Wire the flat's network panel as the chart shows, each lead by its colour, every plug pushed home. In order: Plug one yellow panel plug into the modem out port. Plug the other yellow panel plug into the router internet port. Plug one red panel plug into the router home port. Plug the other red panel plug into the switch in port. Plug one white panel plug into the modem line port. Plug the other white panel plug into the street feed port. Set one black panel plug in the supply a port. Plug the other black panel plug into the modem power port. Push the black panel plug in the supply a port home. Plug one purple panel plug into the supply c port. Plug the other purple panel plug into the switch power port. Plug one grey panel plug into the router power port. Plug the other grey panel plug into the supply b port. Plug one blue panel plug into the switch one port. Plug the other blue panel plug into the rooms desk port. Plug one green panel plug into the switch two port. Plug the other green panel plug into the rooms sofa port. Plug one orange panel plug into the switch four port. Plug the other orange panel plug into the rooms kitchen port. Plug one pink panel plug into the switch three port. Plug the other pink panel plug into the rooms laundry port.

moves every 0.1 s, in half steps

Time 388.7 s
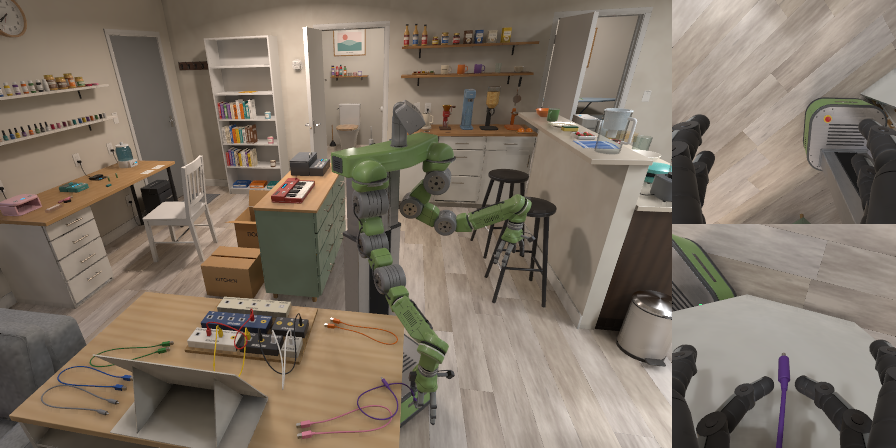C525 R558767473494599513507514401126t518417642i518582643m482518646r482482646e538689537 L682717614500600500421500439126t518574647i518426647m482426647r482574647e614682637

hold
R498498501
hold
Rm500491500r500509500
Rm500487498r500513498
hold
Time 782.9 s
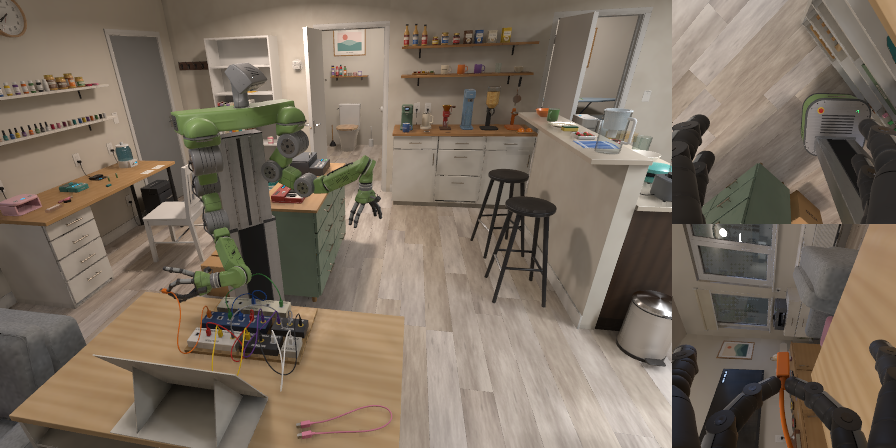C525 R336697543403511479508599512126t518416643i518582643m482508645r482490646e359662618 L524677639500600500419500441126t518574647i518426647m482426647r482574647e456641664

R578462533483470448500
R576476537486480439500e440472533
R571488538489488437500e445488522 Le500500500
R567496538491494435500e452500515 Le500498500
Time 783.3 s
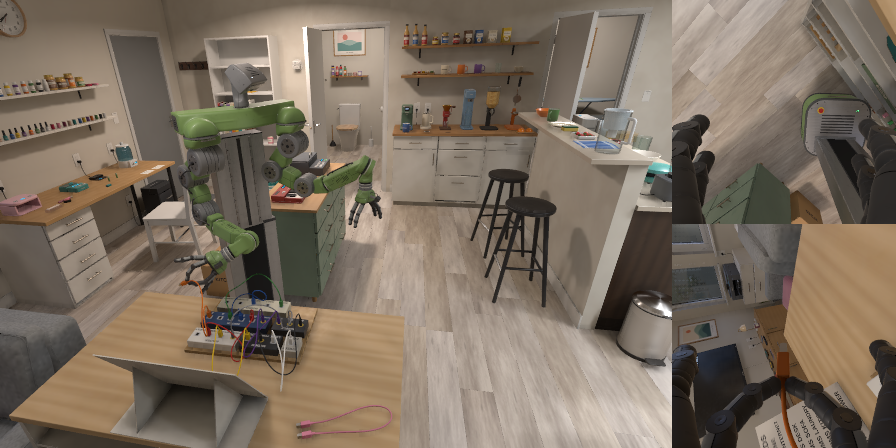C525 R352692550419543460545589505126t518416643i518582643m482508645r482490646e346656626 L524676639500600500419500441126t518574647i518426647m482426647r482574647e456641664

R565502539489498434500e453502514
R562506542489502434500e455506513 Le500500500
R559510541489506434500e455510513 Le500498500
R556512541489508434500e450510513 Le500496500
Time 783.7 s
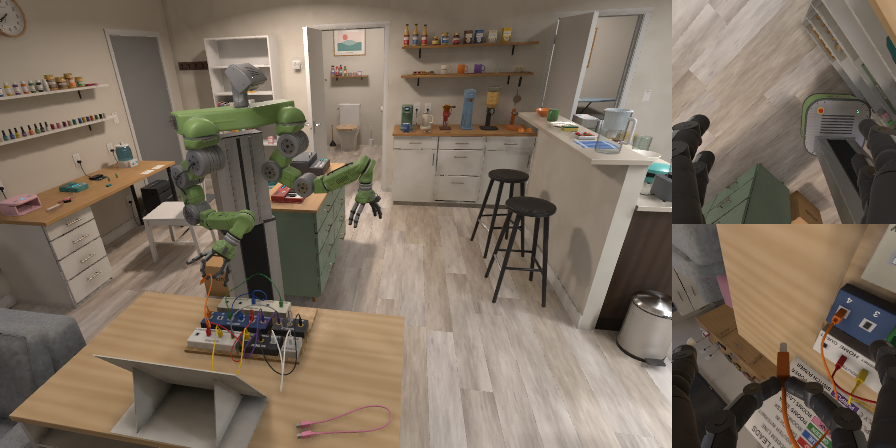C525 R366693558446571455580560499126t518416643i518582643m482508645r482490646e336657628 L524676639500600500419500441126t518574647i518426647m482426647r482574647e456641664

R555518539489510434500e446506514
R552520539489514434500e440500516 Le500502500
R551524537491516435500
R557538542493512449500
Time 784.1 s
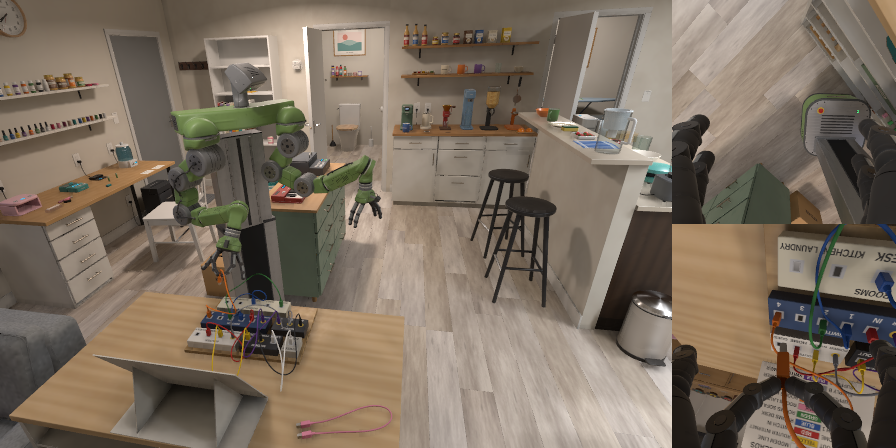C525 R377697565478585451598518488126t518416643i518582643m482508645r482490646e323657630 L523676639500600500419500441126t518574647i518426647m482426647r482574647e456641664

R562556549494508465500e456506425 Le500498500
R551576540499504481500
R532588524
R513586511
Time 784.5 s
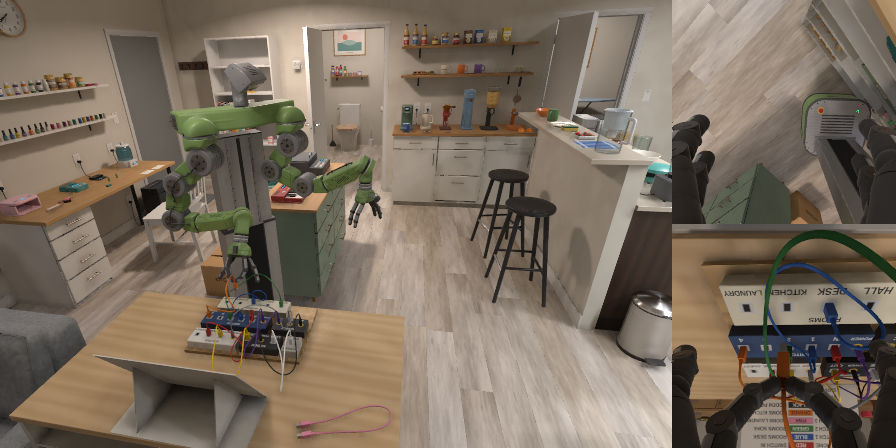C525 R388711573490586450599502484126t518416643i518582643m482508645r482490646e318659617 L523676639500600500419500441126t518574647i518426647m482426647r482574647e456641664

R503572505
R500552503
R500536503
R498518501
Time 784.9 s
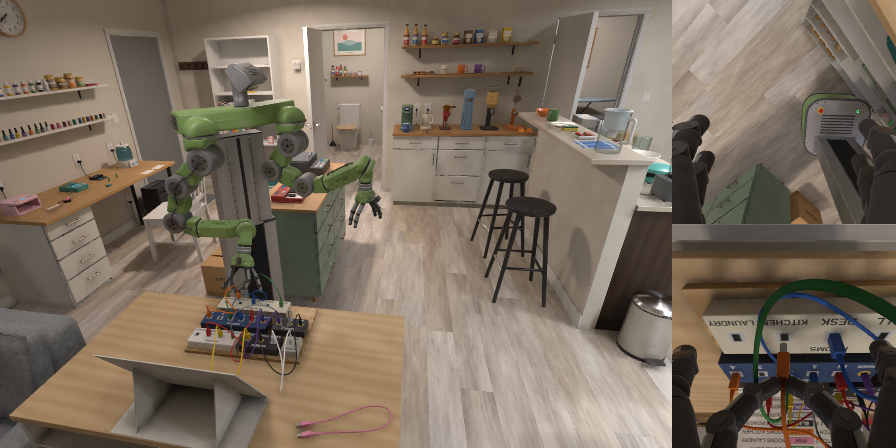C525 R388723573490586450599502484126t518416643i518582643m482508645r482490646e319661617 L524676639500600500419500441126t518574647i518426647m482426647r482574647e456641664

hold
hold
hold
R500500503
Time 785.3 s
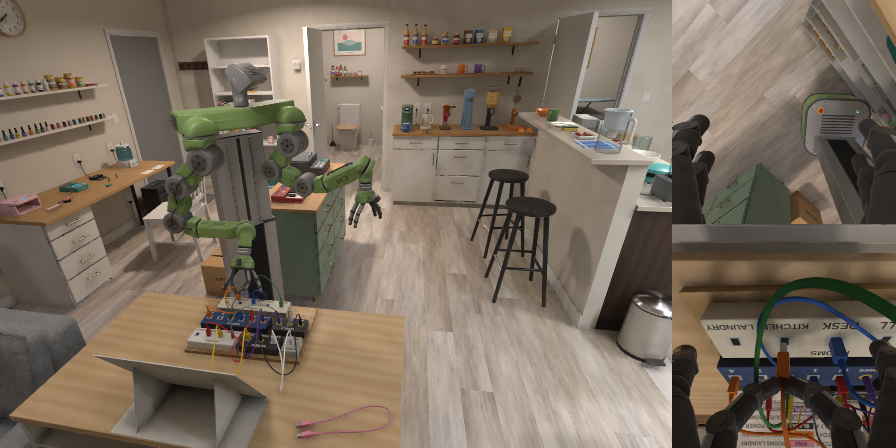C525 R388724573490586450599502484126t518416643i518582643m482508645r482490646e319661617 L523676639500600500419500441126t518574647i518426647m482426647r482574647e456641664

hold
R501502502497502500500
R502506499496502501500
R502508499496502501500
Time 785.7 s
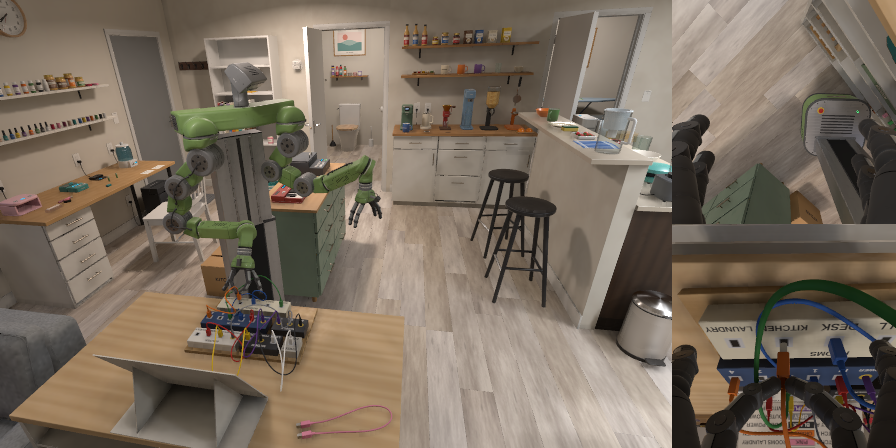C525 R389725573490586449599501483126t518416643i518582643m482508645r482490646e319661616 L523676639500600500419500441126t518574647i518426647m482426647r482574647e456641664

R500508500
R500508500
R500508500
R498508501
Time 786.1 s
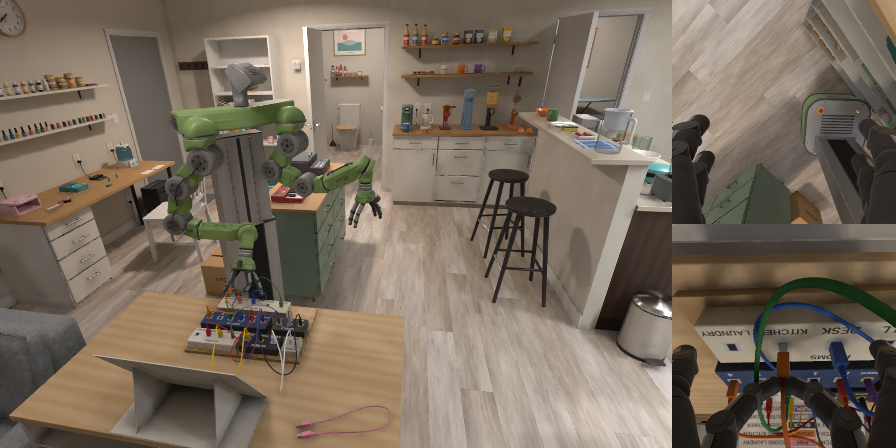C525 R389727573489585448598502482126t518416643i518582643m482508646r482490646e320662615 L523676639500600500419500441126t518574647i518426647m482426647r482574647e456641664

R498508501
R498510501
R500510500
R500508500
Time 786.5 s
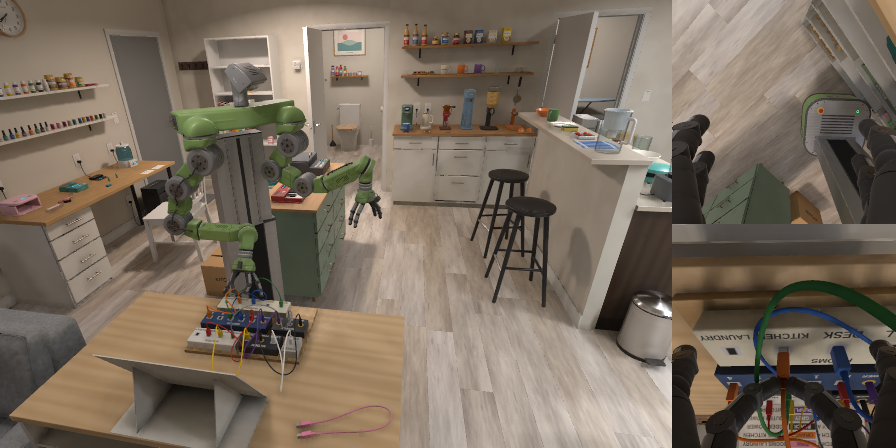C525 R389728573489585448598501482126t518416643i518582643m482508645r482490646e320662615 L523676639500600500419500441126t518574647i518426647m482426647r482574647e456641664

hold
hold
R498508501
R500514503
R500516503
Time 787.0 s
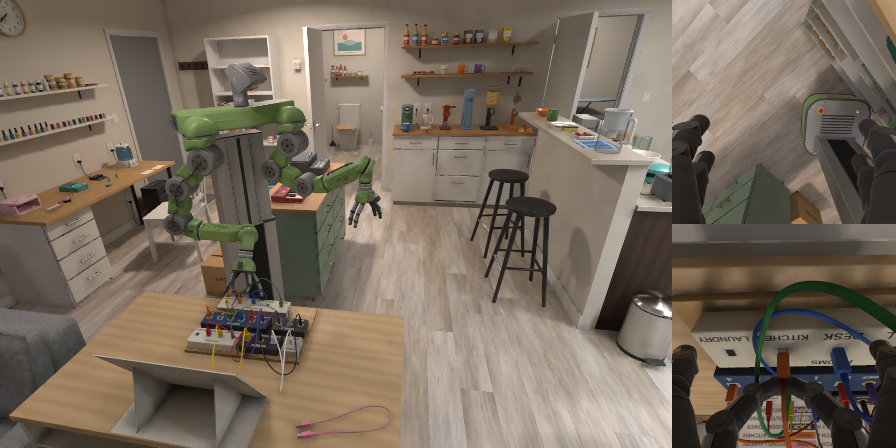C525 R389728573489585448598501482126t518416643i518582643m482508645r482490646e320662615 L523676639500600500419500441126t518574647i518426647m482426647r482574647e456641664

R498518501
R499518498
R500518500
R498522501
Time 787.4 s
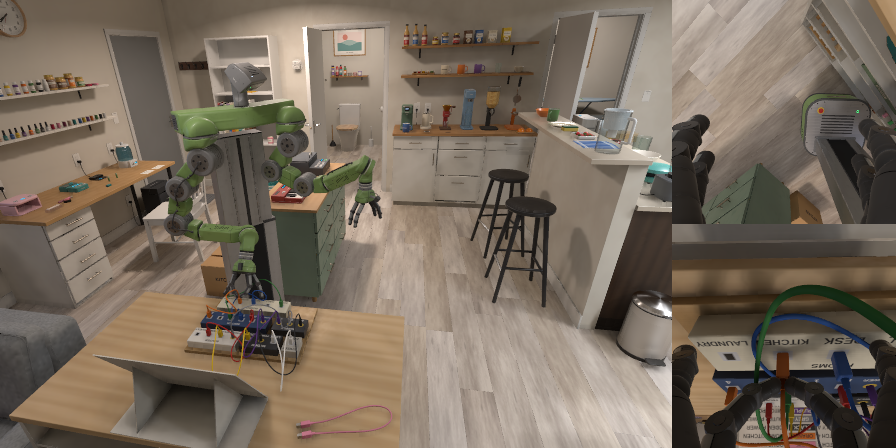C525 R389730573489584447598501482126t518416643i518582643m482507645r482490645e321662614 L523676639500600500419500441126t518574647i518426647m482426647r482574647e456641664

R498526501
R498528501
R500532503
hold
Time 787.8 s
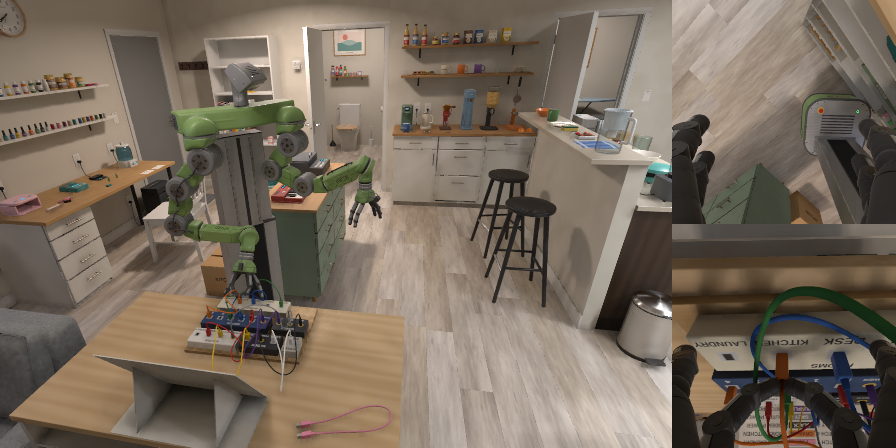C525 R389730573489583446598501482126t518416643i518582643m482507644r482489644e321662613 L523676640500600500419500441126t518574647i518426647m482426647r482574647e456641664

hold
R497524502
R497518502
R498512504
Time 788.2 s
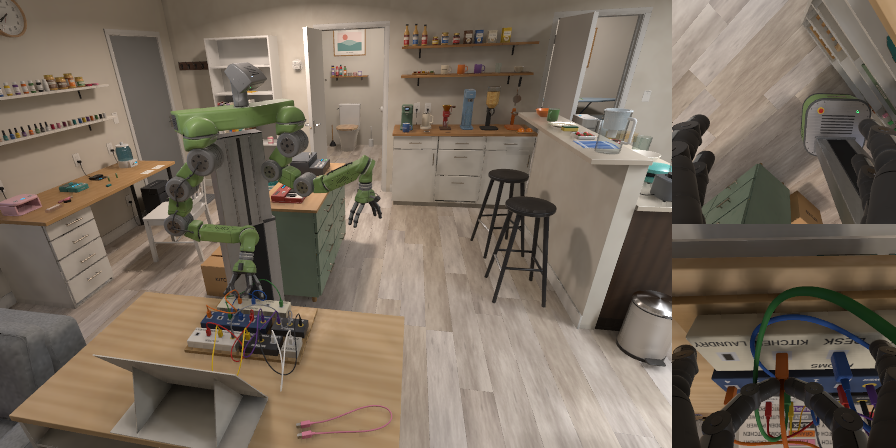C525 R389730573489583446598501482126t518416643i518582643m482507644r482489644e321662614 L523677639500600500419500441126t518574647i518426647m482426647r482574647e456641664

R498506504
R500506503
hold
hold
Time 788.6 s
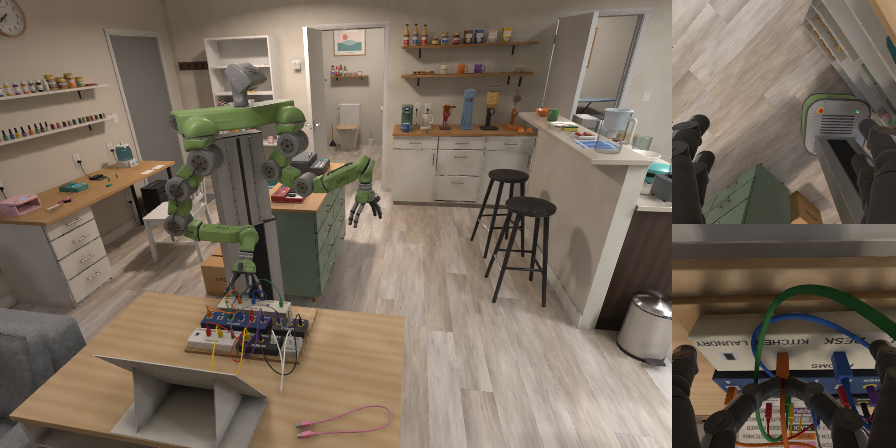C525 R389730573489584447598502482126t518416643i518582643m482507645r482490645e320662614 L523676639500600500419500441126t518574647i518426647m482426647r482574647e456641664

Rt500501500m500507500r500496500
Rt500500499m500514499r500486499
Rm500512497r500487497
R500502500m500512499r500486498
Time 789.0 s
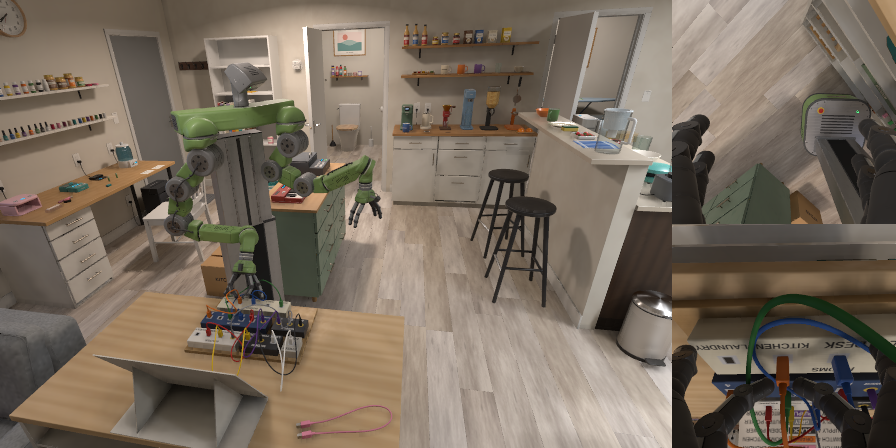C525 R389731573489585448598502482126t518417642i518582643m482517643r482481644e321662614 L523676639500600500419500441126t518574647i518426647m482426647r482574647e456641664

Rm500503502r500497501
Rm500499503r500503503
Rm500496503r500506503
Rr500505502
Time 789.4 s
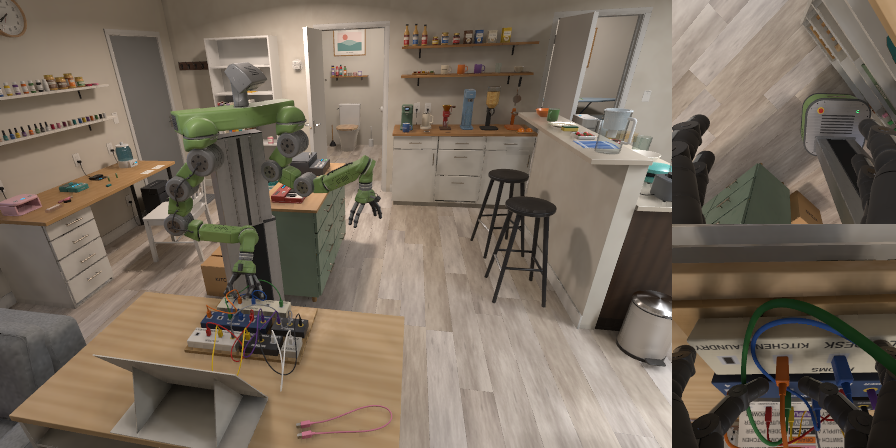C525 R389731573489585448598501482126t518417642i518582643m482520646r482479646e321662615 L523676639500600500419500441126t518574647i518426647m482426647r482574647e456641664

Rt500500501r500503501
Rt500501501
Rr500501500
hold
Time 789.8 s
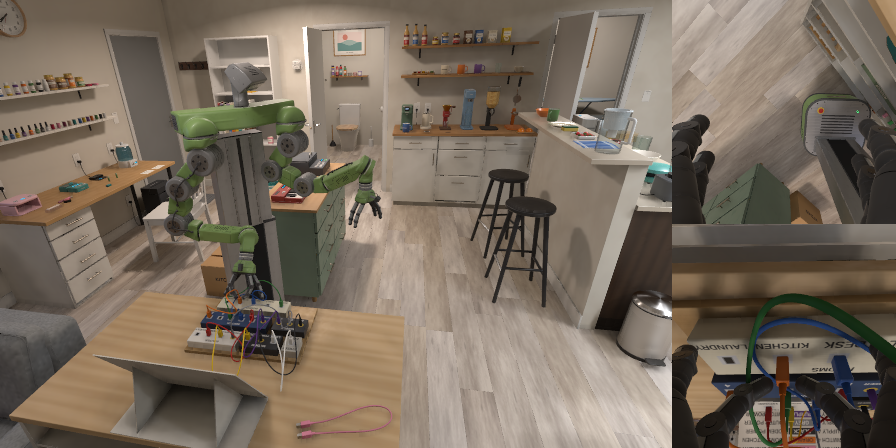C525 R389731573489585448598501482126t518418643i518582643m482518646r482482646e320662615 L524676639500600500419500441126t518574647i518426647m482426647r482574647e456641664

R500498503
R501486509
R504468519t500499499
R506448533
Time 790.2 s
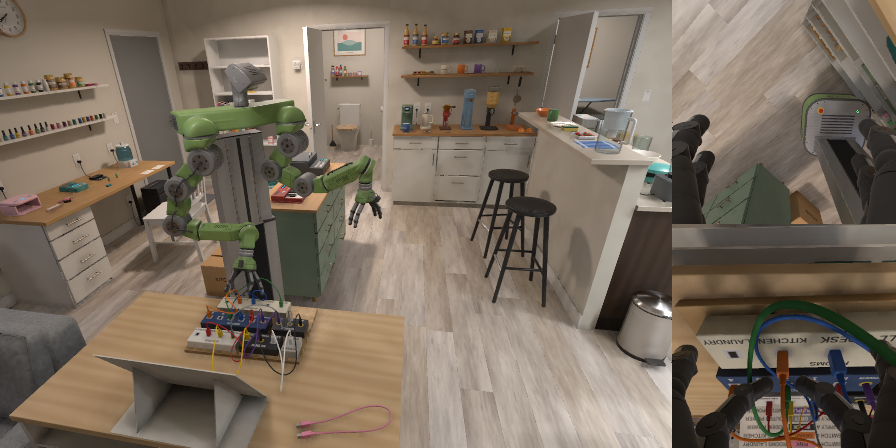C525 R389726576490585448598501482126t518417642i518582643m482518646r482482646e320662612 L523676639500600500419500441126t518574647i518426647m482426647r482574647e456641664

R507432541
R509422547
R510418552
R509424547
